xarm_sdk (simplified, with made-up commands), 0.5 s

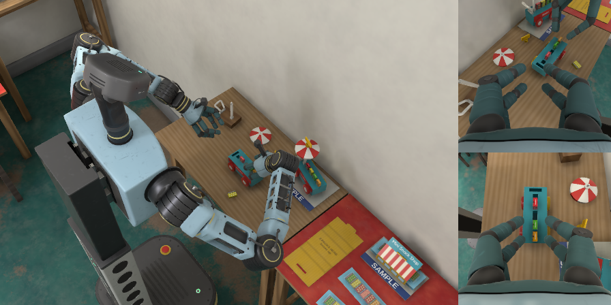R 447 -102 103, 0 63 -78, 100 0 1, 31, tips 18 -24 131, 19 23 131, -19 24 131, -19 -24 131. L 421 81 151, 44 -63 -64, -82 -58 0, 25, tips 19 21 131, 19 -21 131, -19 -21 131, -19 20 131. Base. Camera -230 -840 1578, 35 46 -81, 78 -63 -2
right.set_servo_cartesian([447.3, -101.7, 103.1, 179.5, -38.7, 90.4])
right.set_gripper_position(234)
right.move_thumb(18.3, -23.5, 131.4)
right.move_index(18.6, 23.5, 131.3)
right.move_middle(-18.6, 24.2, 131.4)
right.move_ring(-18.6, -24.0, 131.4)
left.set_servo_cartesian([421.1, 80.6, 151.3, 179.6, -50.1, -54.3])
left.set_gripper_position(194)
left.move_thumb(18.6, 20.9, 130.9)
left.move_index(18.6, -20.8, 131.0)
left.move_middle(-18.6, -20.7, 130.8)
left.move_ring(-18.6, 20.3, 130.6)
base.move(0.0, 0.0, 0.0)

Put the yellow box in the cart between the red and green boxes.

right.set_servo_cartesian([393.5, -99.2, 94.8, 178.6, -21.6, 96.9])
right.set_gripper_position(237)
right.move_thumb(18.3, -23.7, 131.4)
right.move_index(18.6, 23.8, 131.4)
right.move_middle(-18.6, 24.4, 131.8)
right.move_ring(-18.6, -23.8, 131.7)
left.set_servo_cartesian([421.0, 80.4, 151.3, 179.6, -50.1, -54.3])
left.set_gripper_position(197)
left.move_thumb(18.6, 21.1, 131.0)
left.move_index(18.6, -20.6, 130.8)
left.move_middle(-18.6, -21.0, 130.9)
left.move_ring(-18.6, 20.7, 130.7)
